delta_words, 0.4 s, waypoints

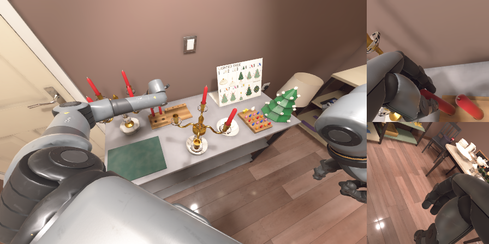R 389 344 85, 5 100 -2, 85 -5 -53, 37, tips 16 20 123, 26 73 124, 6 74 125, -13 41 66. L -215 559 610, 0 100 1, 84 1 -55, 9, tips 17 -34 124, 25 -59 124, 6 -59 125, -13 -41 58. Base. Head 24 50. Camera 684, 0 77 64, 100 0 0

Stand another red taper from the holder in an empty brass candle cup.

R right 0t500499500i500500500m500500500r500500499 L right 8 up 36 near 7 cw 8 close 9t502487496i500505499m500507497r500499499 E499500
